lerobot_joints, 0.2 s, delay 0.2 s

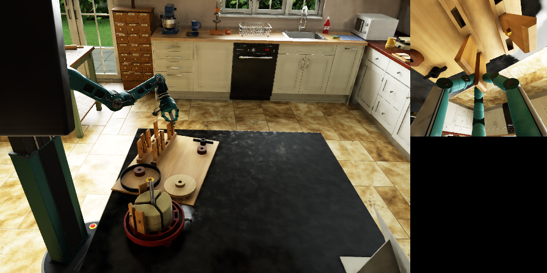R joints -53 40 67 -37 -104 -72, 459 404 130, 17 25 -95, -52 84 13, 18, tips 0 -17 153, 15 9 154, -15 9 153. Torso joints 842. Base. Camera 977 -1010 952, -19 83 -53, 97 24 2
{"j1.pos": -53.1, "j2.pos": 39.8, "j3.pos": 67.0, "j4.pos": -36.6, "j5.pos": -103.5, "j6.pos": -72.0, "grip.pos": 12, "thumb_x.pos": 0.0, "thumb_y.pos": -16.8, "thumb_z.pos": 152.9, "index_x.pos": 15.4, "index_y.pos": 8.9, "index_z.pos": 153.8, "middle_x.pos": -15.2, "middle_y.pos": 8.8, "middle_z.pos": 153.5, "t1.pos": 842.3, "forward.pos": 0.0, "left.pos": 0.0, "turn_left.pos": 0.0}

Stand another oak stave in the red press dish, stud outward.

{"j1.pos": -53.1, "j2.pos": 39.7, "j3.pos": 67.1, "j4.pos": -36.7, "j5.pos": -103.6, "j6.pos": -72.0, "grip.pos": 12, "thumb_x.pos": 0.0, "thumb_y.pos": 12.2, "thumb_z.pos": 134.2, "index_x.pos": -22.9, "index_y.pos": -13.3, "index_z.pos": 121.0, "middle_x.pos": 21.2, "middle_y.pos": -12.0, "middle_z.pos": 123.2, "t1.pos": 842.2, "forward.pos": 0.0, "left.pos": 0.0, "turn_left.pos": 0.0}
